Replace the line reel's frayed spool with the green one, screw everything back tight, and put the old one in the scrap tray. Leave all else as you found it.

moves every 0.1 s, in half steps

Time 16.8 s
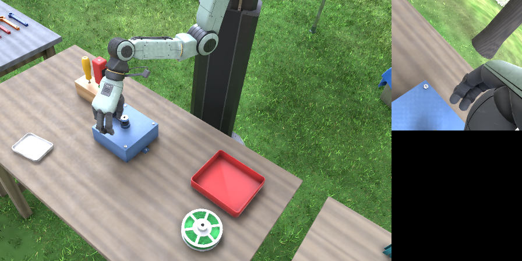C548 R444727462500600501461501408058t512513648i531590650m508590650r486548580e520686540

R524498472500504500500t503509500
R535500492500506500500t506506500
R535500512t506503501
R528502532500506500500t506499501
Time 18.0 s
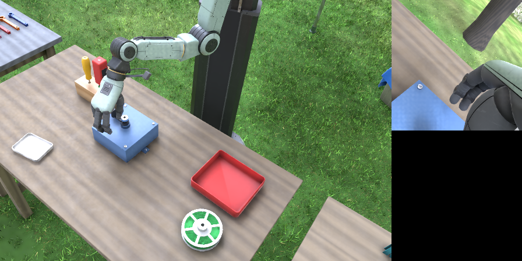C548 R443727462500600500452500412053t514518649i531590650m508590650r486548580e521686540

R522500469500506500500t504506500
R535500484500506502500t505503500
R540498507498506502500t502503500i499496500m500497500
R542500529498504500500t501505500i499492500m500493500
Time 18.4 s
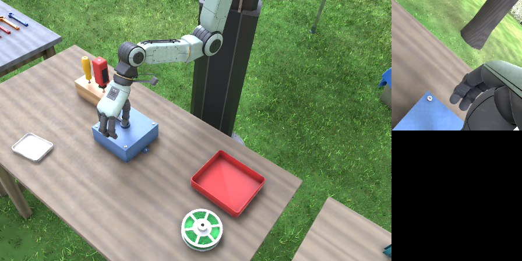C548 R450727459500600500448500414047t519524649i531590650m508590650r486548580e525687542

R531500550500504500500t500508500i500489500m500490500
R505498567t500510500i500489500m500489500
R490498555t500511500i500489500m500489500
R490500525t499499500i500494500m500495500
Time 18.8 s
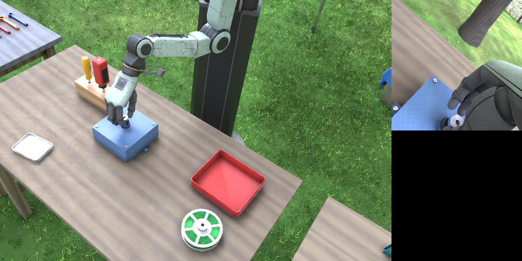C548 R453727470499600500447500416028t520532649i531578650m508579650r486548580e532688548

Ri500495500m500495500
Rt499504499i500499499m500498499
R500500500t500511497i499497498m500497498r500500497
Rt501516497i499495498m500496498r500500496
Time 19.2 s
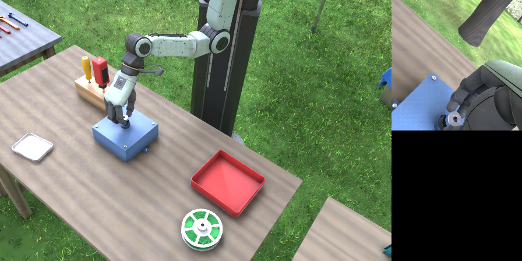C548 R452727471500600500447500415021t520534649i531573650m508575650r486548579e532688548

Rt501512497m500495498
R496500502i499493498m499494497r500500497
R496500504m499494498r500500497
Rr500500497
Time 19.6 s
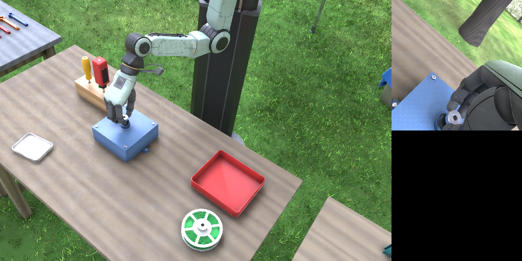C548 R452727472500600500447500415019t521536649i531573650m508574649r486549574e532688548

Rt499511497r500501497
Rr500501497
hold
R498500502500488500500r500501497
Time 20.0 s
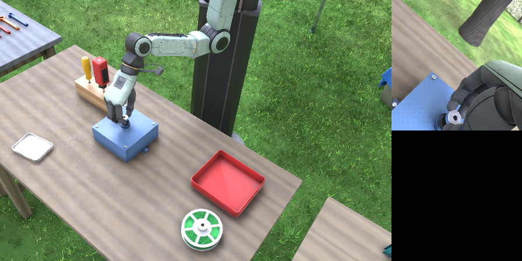C548 R452727472500600500447500415019t521536648i531573650m508574649r486549571e532688548

R498500502500474500500
R498500502500466500500
R496498502500464500500r500501498
R496496502500474500500
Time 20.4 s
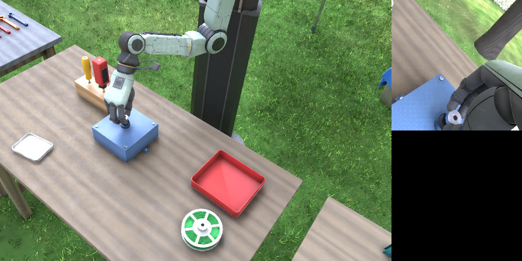C548 R452727472500600500468500405019t521536648i531573650m508574649r486550568e528688547

R498490502
R498484502
R498482502
R507470515
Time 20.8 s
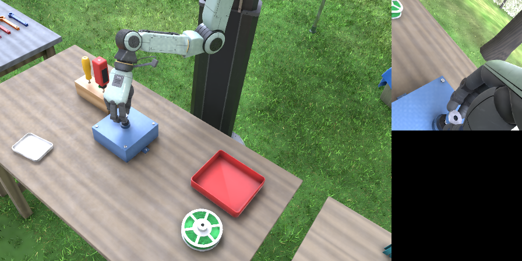C548 R452724472500600500472500404019t520536648i531573650m507574650r486551567e527688546

R522456534
R534474552
R546510565
R549534572
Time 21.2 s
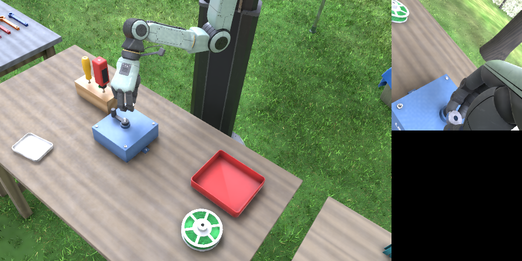C548 R458720483499600500472500404019t520536648i531573650m507574650r486551567e535689551

R549542572500502498500
R547544569
R547544569
R543548567
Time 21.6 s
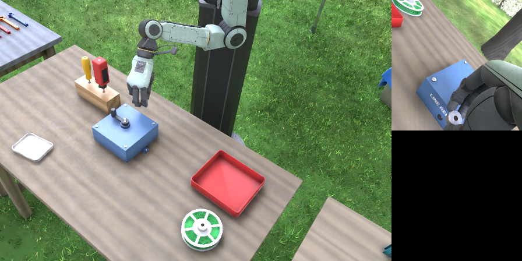C548 R469729499500600499471499404019t520536648i531573650m507574650r486551567e552688558

R542556563502502500500
R531566546
R516574523t499510497r500501500
R505556508
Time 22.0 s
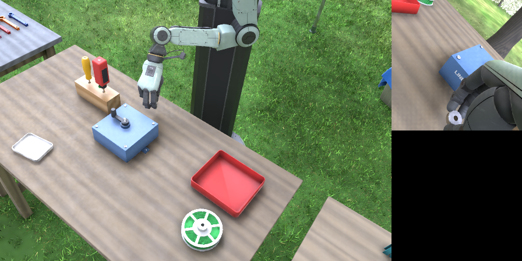C548 R476744509500600500470500405019t519536648i531573650m507574650r486551567e563686559

R500524502
R500502500
hold
hold
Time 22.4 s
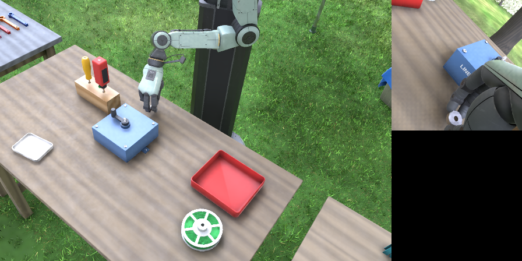C548 R476747509500600500470500405019t518535648i531572649m507574650r486552567e563686559

hold
R498500498
hold
R500500498
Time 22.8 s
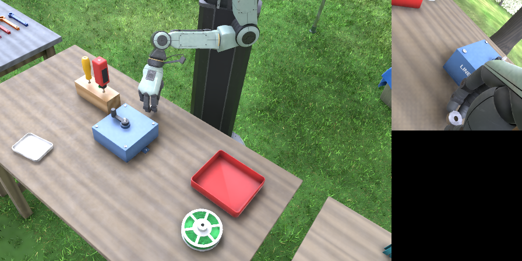C548 R475747509500600500470500405019t518535648i531572649m507574650r486552567e563686560

hold
Rt501511497
hold
R500502500
R500512500
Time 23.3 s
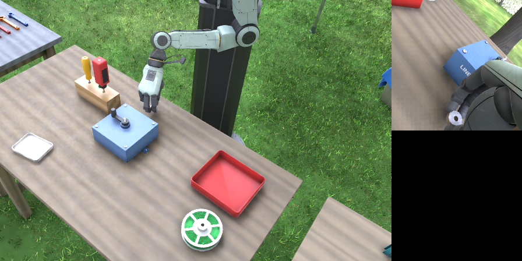C548 R476747509500600500470500405019t518535648i531572649m507574650r486552567e563686560

R502520498
R502518498
R500510500t501507498i499496499m500496498
R500506500t500502500i500499500m500499500
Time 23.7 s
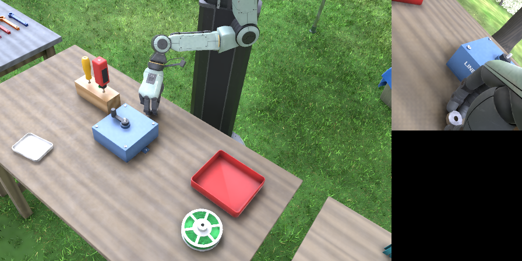C548 R476751508500600500470500405020t518535648i531572649m507574650r486552567e563686560

R500504500t500499500i500501500m500501500
hold
Ri500501500m500501500
Rt500499500i500501500m500501500
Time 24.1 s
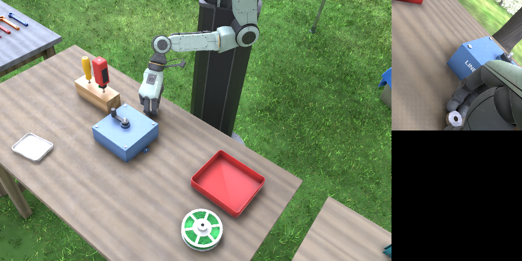C548 R476751508500600500470500405023t518533648i531574650m507576650r486552567e563686560

Rt500497500i500504500m500504500
Rt500493500i500509500m500508500r500498504
Rt501495500r500497507
Rt501498500r500497509
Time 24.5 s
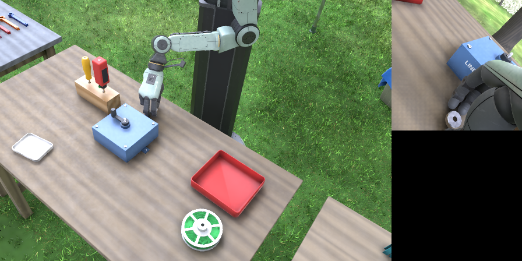C548 R476751508500600500470500405035t518528648i531581650m507583650r486550571e563686560

R500486500m501501500r500498508
R500444500
R496410494r500500503
R482406475500502500500
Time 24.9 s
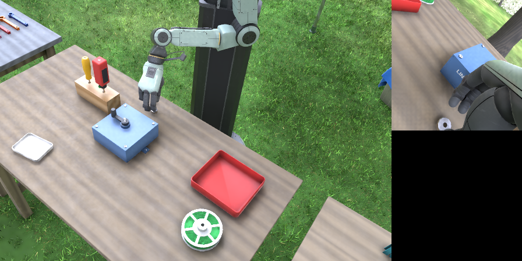C548 R476740508500600500470500405036t519528648i531583650m508584650r486548579e563686560

R467418452500504498500
R455434433500508498500r500500501
R445448422500512500500
R444456418498512500500
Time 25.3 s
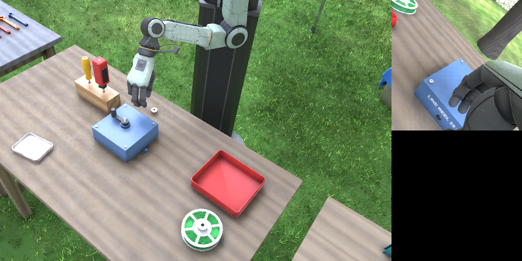C548 R466725494500600501464501407036t519528648i531583650m508584650r486548580e549688558

R444460416498512500500
R444464416498514500500
R447480422498512500500
R462522445
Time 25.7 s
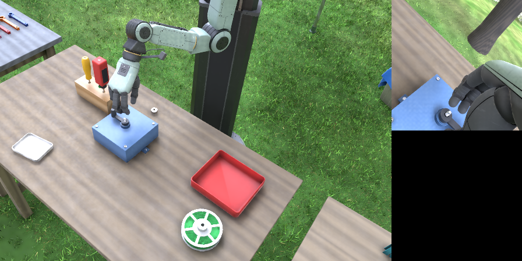C548 R454718476501600500456501410036t519528648i531583650m508584650r486548580e531688549

R478550468500502502500
R493538489
hold
hold
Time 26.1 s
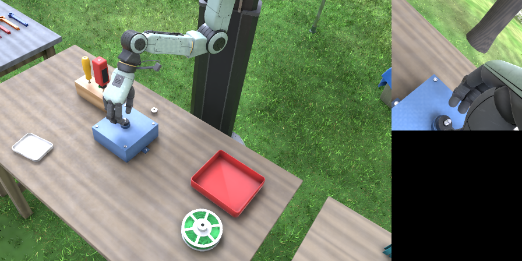C548 R452725472500600500455500411036t519528648i531583650m508584650r486548580e530688547

hold
hold
R500514498
R502524498
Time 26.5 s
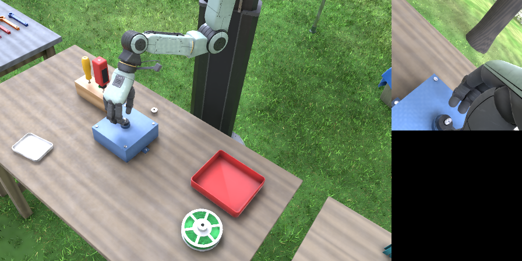C548 R452726472500600500455500411036t519528648i531583650m508584650r486548580e530688547

R502524500
R500518500t500501500i500499500m500498500
R500512500t500504500i500495500m500495500
R500508500t500508500i500492500m500491500
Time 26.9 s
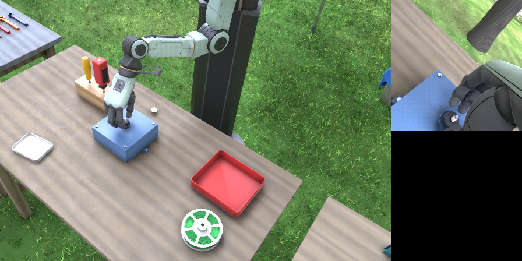C548 R452730472500600500455500411034t519530648i531582650m508582650r486548580e531688548

Rt500510500i500490500m500493500
Rt500509500i500495500m500495500
Rt500499500m500499500
Rt501504498m500497498r500500499
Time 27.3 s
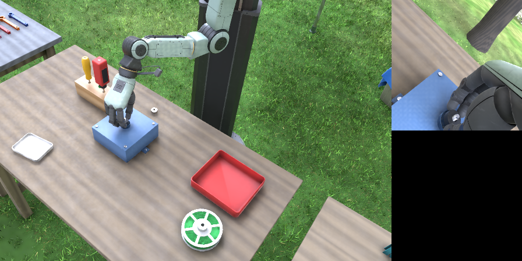C548 R452731472500600500455500411022t519535649i531575650m509576650r486548580e531688548

Rt501510496i499495498m499494497r500500496
R500496500t502515496i499494498m499493497
R500486500r500500496
R500472500i499494498r500500497
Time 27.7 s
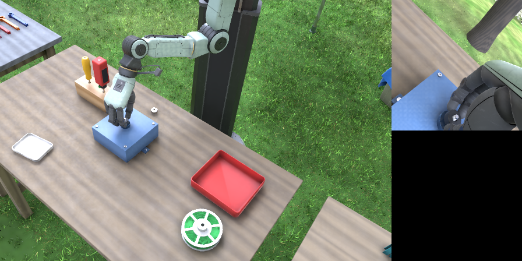C548 R452729472500600500455500411019t520536648i531574650m508574649r486548576e531688548

R500460500r500500497
R500456500r500501497
R500458504r500501497
R502470534500504500500
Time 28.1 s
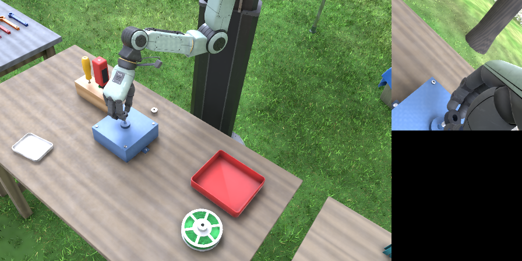C548 R452720472500600500455500411019t520536648i531574649m508574649r486549572e529688547

R505486567500506498500t501513497r500501497
R508510585500508498500
R510530591500510500500
R510538591500512500500i499493498r500501498
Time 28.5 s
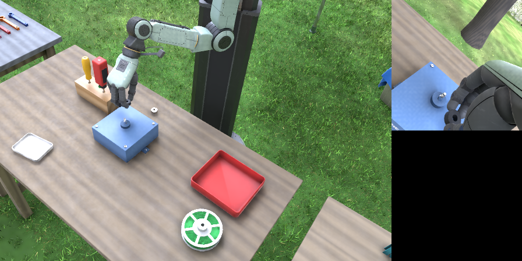C548 R453722489500600499449499414019t520536648i531574649m508574649r486550569e538689553

R508538589502510500500
R506538587502510500500
R508540589502510500500
R508546587502510500500
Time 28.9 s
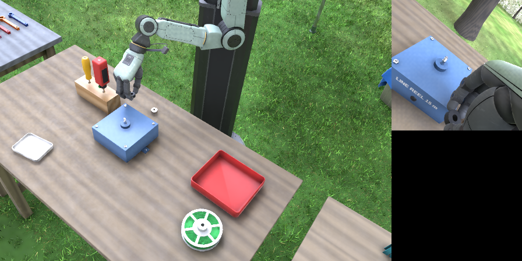C548 R454730509500600499443499418019t520536648i531574649m508574649r486551568e550688556

R507554577502508500500
R505568550502504500500
R502574524
R501548508
